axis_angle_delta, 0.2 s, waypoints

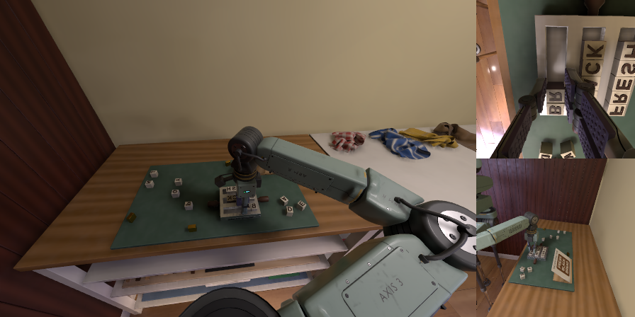R 560 -65 59, 0 0 -100, 100 0 0, 23. Base. Camera 242 -10 514, 78 -9 -62, -11 -99 0

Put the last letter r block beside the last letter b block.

position: 0.0 -0.3 0.0; rotation: 0.01 -0.97 -0.23 0.1; gripper: 0.0
base: 0.0 0.0 0.0
